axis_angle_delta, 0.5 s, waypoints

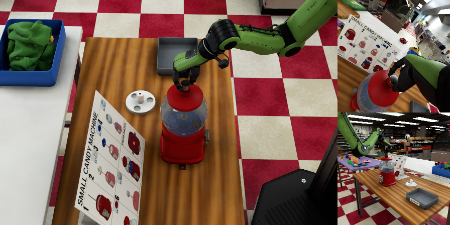R 514 -282 325, 0 0 -100, 88 -47 -1, 6, tips 1 31 125, 29 61 125, 6 44 69, -10 42 61. Base. Camera 993 611 1406, -27 -58 -77, -91 42 1

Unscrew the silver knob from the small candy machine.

position: 0.1 -0.1 -0.1; rotation: 0.22 -0.28 0.93 0.1; gripper: 1.6; thumb: 0.2 -0.8 0.0; index: -0.4 0.9 0.0; middle: 0.0 0.0 -0.1; ring: 0.0 0.0 0.1
base: 0.0 0.0 0.0
